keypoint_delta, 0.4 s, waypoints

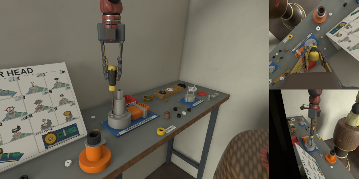R -78 175 612, 0 100 0, -100 0 -8, 31. Camera 411, 1 36 93, 100 -3 0

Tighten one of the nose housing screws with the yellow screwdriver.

R497505498479500466522500533
